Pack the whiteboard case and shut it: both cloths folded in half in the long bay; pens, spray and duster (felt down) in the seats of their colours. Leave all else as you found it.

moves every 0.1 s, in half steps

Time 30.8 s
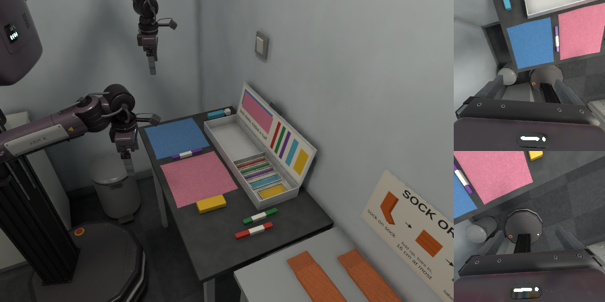C541 R431658418500600500514500401110e352621377 L432628520500600500514500401110e378518553

R498500498 L498498498
E504511
E512536
R498498498 E522567
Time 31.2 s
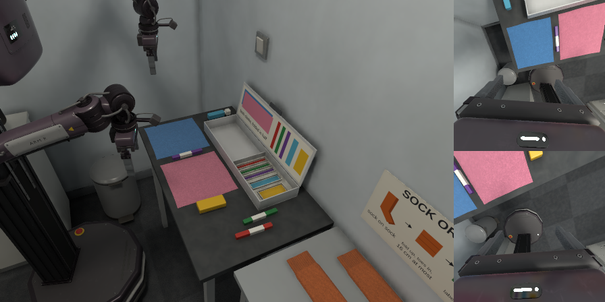C541 R431659418500600500514500401110e352621377 L432628520500600500513500401110e378518553

E530589
E531592
E524572
hold
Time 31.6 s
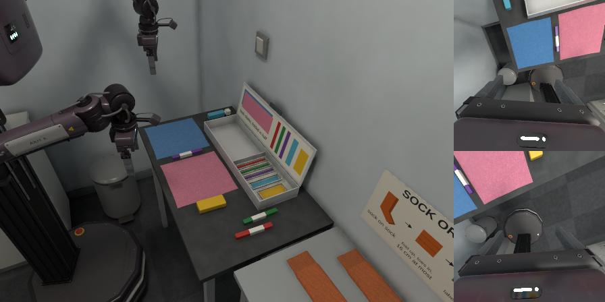C541 R431658418500600500514500401110e352621377 L432628520500600500514500401110e378518553

hold
hold
hold
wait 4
L498498502
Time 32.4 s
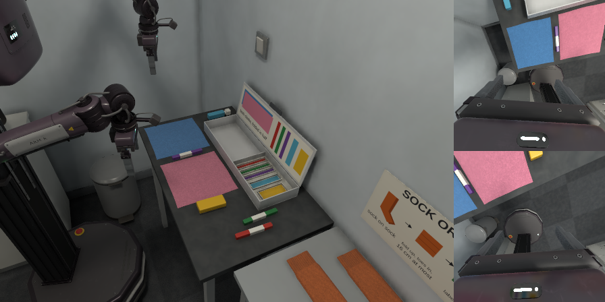C541 R431658418500600500514500401110e352621377 L432628520500600500513500401110e378518553

L497496508502500498500
L494494515
L493494523502498498500e488492502
L492494529504498499500
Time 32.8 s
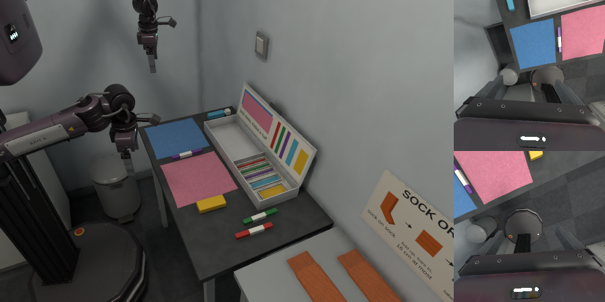C541 R431658418500600500514500401110e352621377 L431627524501600501514501401110e376518554

L491492535504500499500
L488492543504500497500e475494507
L486492547506498497500e473492507
L482492548506498497500e469494508
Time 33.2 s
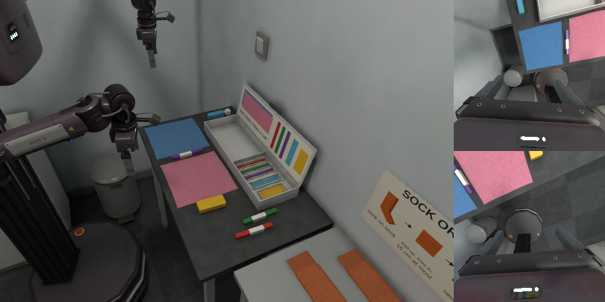C541 R431658418500600500514500401110e352621377 L429626533503600505515504401110e370517556

L477494549e464498509
L473496549504500499500e464500509
L472498547504500497500e458502511
L468502544e458506511
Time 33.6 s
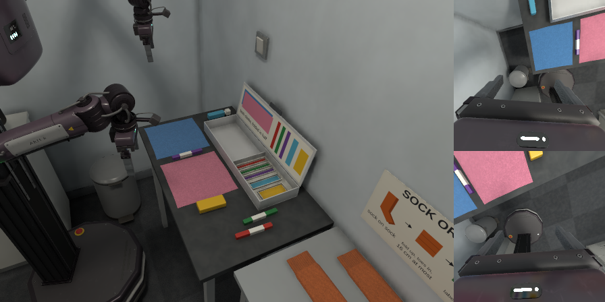C541 R431658418500600500514500401110e352621377 L424625545505600507515507401110e360517559

L465506540e458512511
L463510534500502500500e460518511
L465516524498504500500
L464522515496506497500e458526511
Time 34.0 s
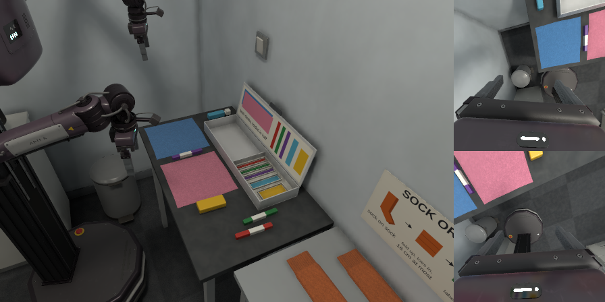C541 R431658418500600500514500401110e352621377 L417628553506600506514505401110e350521561

L465526505494508497500e458534511
L469530494492512499500e468540510
L472534482492514501500e474544511
L477536473492516499500e479550509
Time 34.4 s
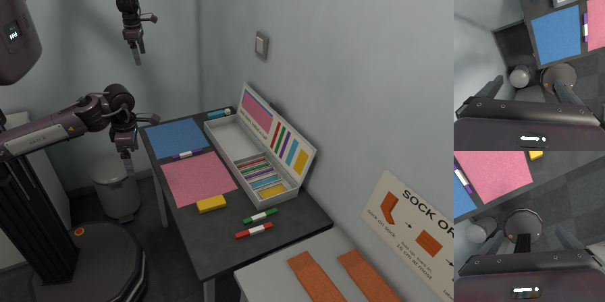C541 R431658418500600500514500401110e352621377 L410635552507600500505499400110e342529563

L483538463490520499500e479554509
L488538454490524499500e487556508
L493538447490526499500e501556506
L498536439490528499500e507550507
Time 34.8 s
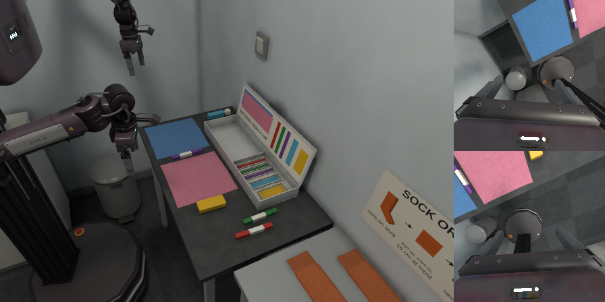C541 R431658418500600500514500401110e352621377 L408644543507599491487492401110e339540565

L500532436490530497500e516546504
L505528434492534497500
L507526434495536495500
L507522434495538495500e532536502
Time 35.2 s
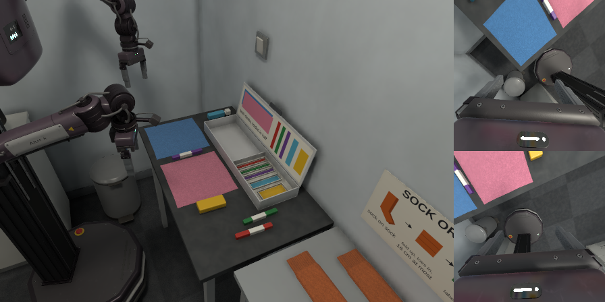C541 R431658418500600500514500401110e352621377 L409651529506598483462487408110e343550565

L506518438497540496500e538526499
L511516435499546494500e549524498
L508514441501544496500e549518498
L504510454503540496500e545512496
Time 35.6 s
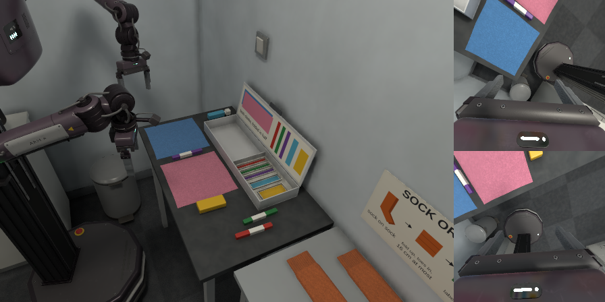C541 R431659418500600500514500401110e352621377 L411655516504598480436487425110e352555565

L503508464504538497500e541508495
L502504470506538497500e541504495
L501502478506536497500e541494495
L502502484508534497500e539494495
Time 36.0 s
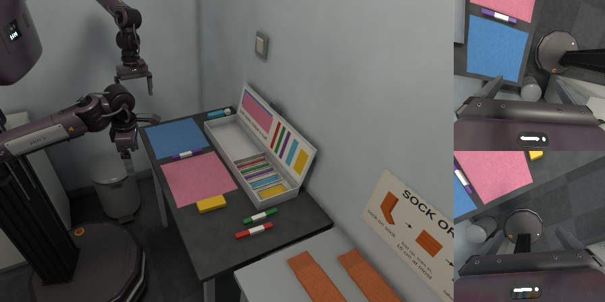C541 R431659418500600500514500401110e352621377 L412657510501599484416492446110e361556564

L503500490508532497500e537492493
L503500496508530497500e533484494
L504498501510526497500
L501498504510524497500e527488493
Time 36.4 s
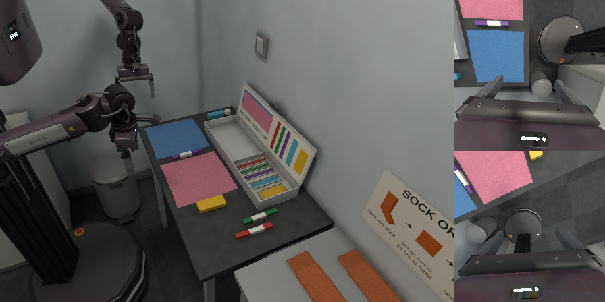C541 R431658418500600500514500401110e352620377 L413657509500600491406497467110e368553562

L501498506508522499500e527482493
L501496506508518499500
L501496506508514499500e519490494
L499498506506512499500
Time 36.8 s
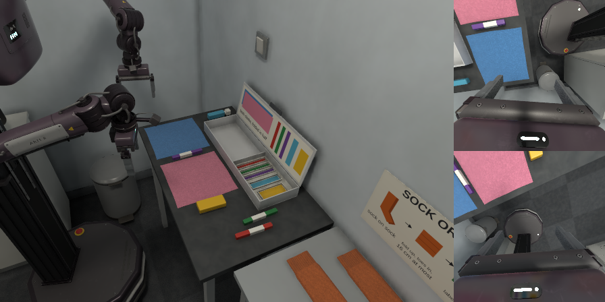C541 R431658418500600500514500401110e352620377 L414657511500600497402499481110e372550561

L499498506504510499500e511490495
L499496504504506499500
L500496502502504500500
hold
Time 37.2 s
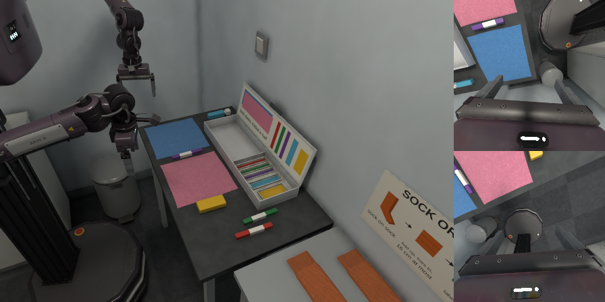C541 R431658418500600500514500401110e352621377 L414656512500600500401500487110e373549561

hold
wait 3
L497498496
hold
L497498496
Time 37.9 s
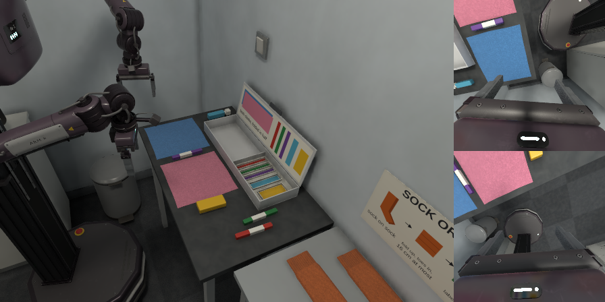C541 R431658418500600500514500401110e352621377 L414656512500600499401500487110e373549561

hold
hold
hold
R502498500500500498500
R511496509503498494500
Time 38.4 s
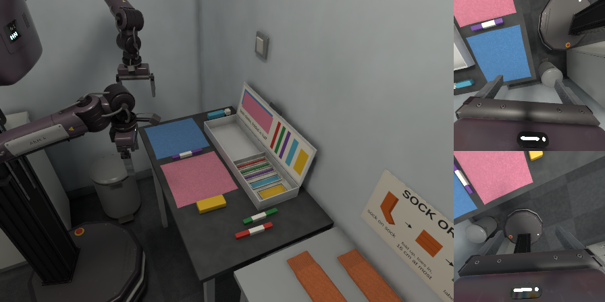C541 R431658418500600500514500401110e352621377 L414656512500600499401500487110e374549561

R521490525504494488500
R533484543506492483500e528504504
R543478558509488477500e535504507
R549470575512486471500e544502504
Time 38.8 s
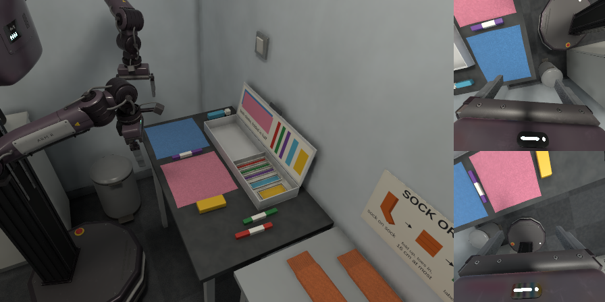C541 R438655428513599505520502402110e358621377 L414656512500600500401500487110e374549561

R548462593516482468500e552500503
R542454608521476466500e558500504
R532450623525472467500e564498502
R515446633528468469500e570492503
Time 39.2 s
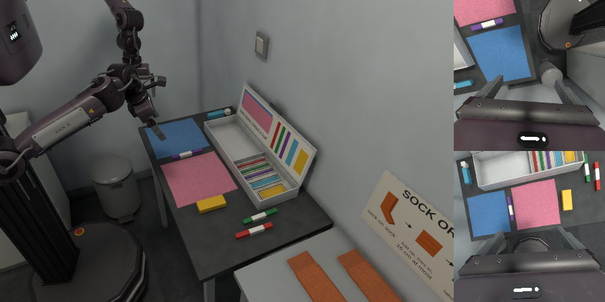C541 R448646452534591523538509408110e371621377 L414657512500600500401500487110e373549561

R490448636529462476500e576486502
R462458632528456484500e580480502
R436474619525450493500e583476501
R413494593518448502500e585470501
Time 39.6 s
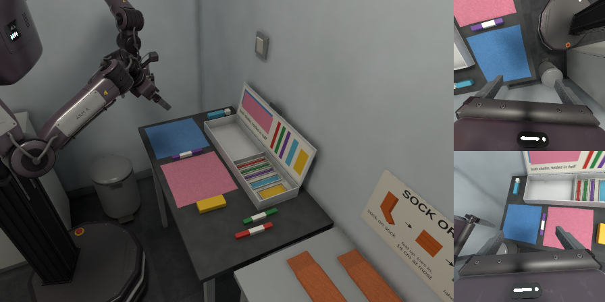C541 R441637481533579552567519428110e389617377 L414656512500600500401500487110e374549561

R397514561508448513500e585462501
R394518537500450516500e586454507
R407504532497452508500e584448519
R418490538496452497500e580442533
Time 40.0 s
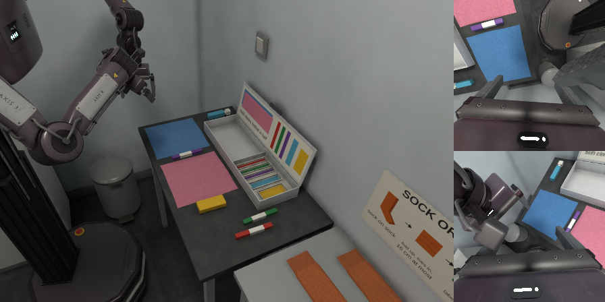C541 R420640493506580560587526458110e407608378 L414656512500600500401500487110e373549561

R425488533495454493500e576434538
R432502513489456492500e568430537
R444516495485460492500e562426534
R459526476481464491500e554424531
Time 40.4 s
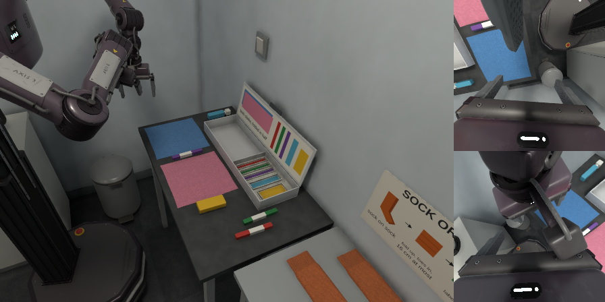C541 R405641497492584553597518487110e422592386 L414657512500600499401500486110e373549561

R477532461477468491500e547424528
R493536449475472491500e541424528
R506538440473476490500e535422525 L498498498
R518536436473482490500e525430523
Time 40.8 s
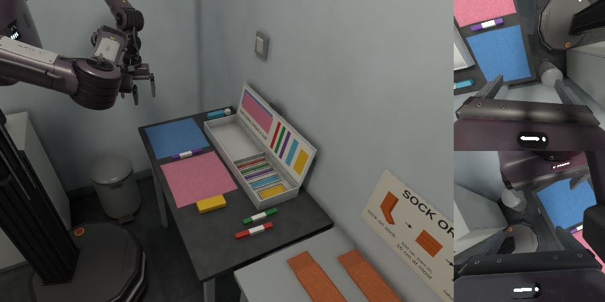C541 R403649486488593534599510506110e431576392 L414656512500600500401500487110e374549561

R531530433473486490500e519434521
R537524432475490491500e516436518
R541518437477494489500e512440516
R540512441479496491500e506452519
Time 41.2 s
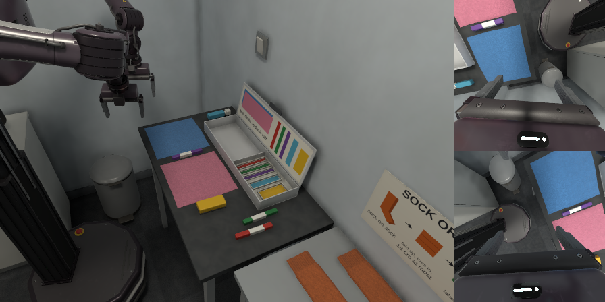C541 R412655472494599515599504512110e435561395 L414656512500600500401500487110e373549561

R537508446481498491500e504456513
R534504456485498494500e503464510
R527502465487500494500e501474508
R517500476491500495500e499486510
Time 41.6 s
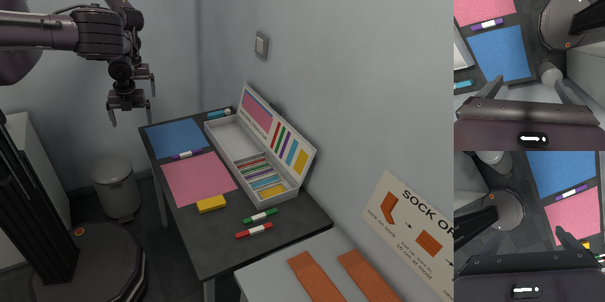C541 R420657462499600502599501513110e436553397 L414656512500600500401500487110e373549561

R508498487e499494506
R501498494e500496502
hold
hold
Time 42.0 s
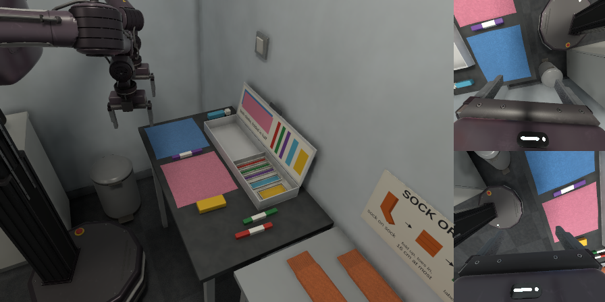C541 R421657461500600500599500514110e436552397 L414656512500600500401500487110e373549561

hold
hold
hold
R497498496
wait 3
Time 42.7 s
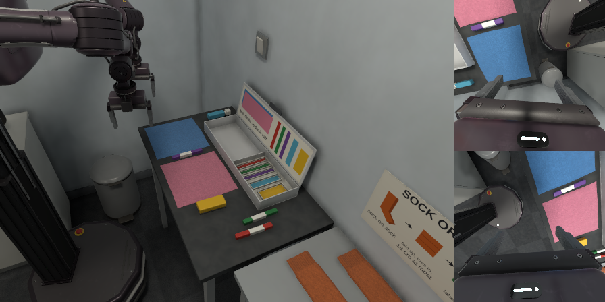C541 R421656461500600500599500514110e436552397 L414656512500600500401500487110e374549561

R498498498 B502500502
B508499507
B517498514
B525498521
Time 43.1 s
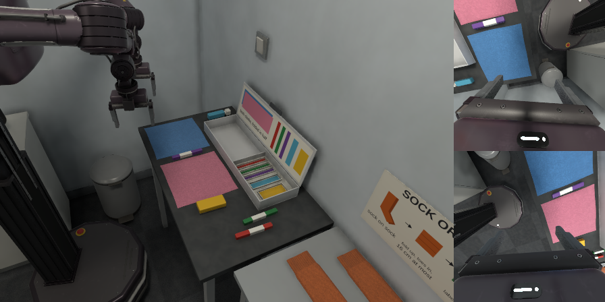C541 R423656462500600500599499516110e440552399 L415656514500600500401500484110e375549562

B532497527
B538497532
B542497535
B544497537
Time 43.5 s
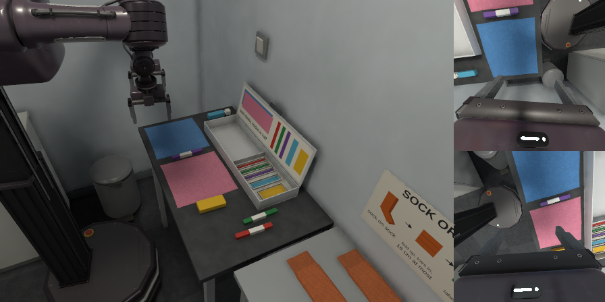C541 R437657472500600500597500525110e459552410 L424656522500600500403499475110e378549566

B545497538
B544497538
B542497536
B539497533
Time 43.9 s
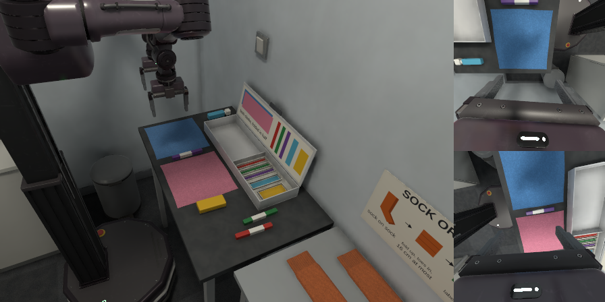C541 R451656485500600500593500536110e480552426 L433656533500600499407500464110e382549571

B534497529
B527497523
B520498517
B512499511
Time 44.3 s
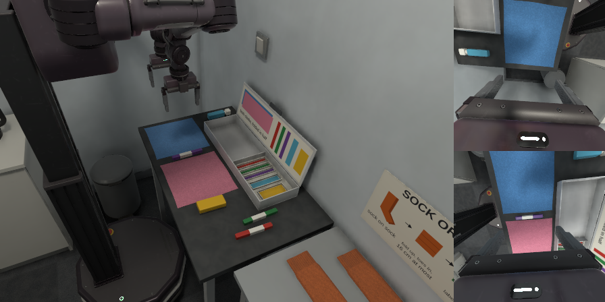C541 R460657494500600500590500543110e493552438 L438657541500600499410499457110e384549575

hold
hold
hold
hold
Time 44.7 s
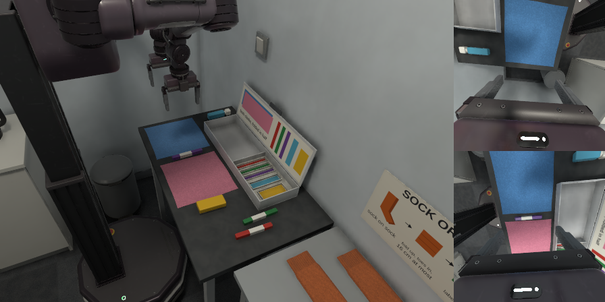C541 R460656495500600500590500544110e494552439 L437656541500600499410500456110e384549575

hold
hold
hold
hold
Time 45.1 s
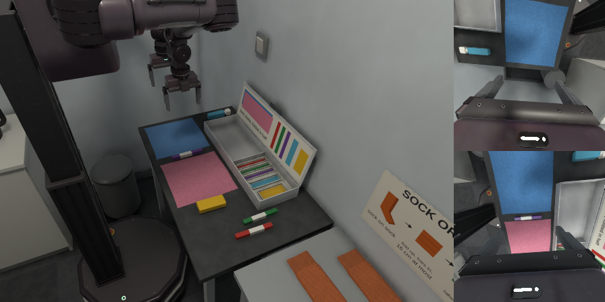C541 R461656495500600500590500544110e494552439 L438657542500600499410499456110e384549575

hold
R497500496 L497498496
R499506497e499508502 L499506497e504508500
R501518498e499520502 L501520498e504520500
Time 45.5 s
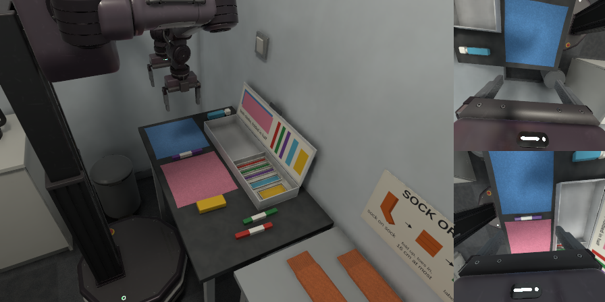C541 R460657495500600500590500544110e494553439 L437657541500600499410500456110e384549575

R501532498e500534500 L501532498e503534499
R499542497e499542502 L501540498e504540500
R497550496e498548504 L499550497e507546499
R499548497e499548502 L497548496e504546500
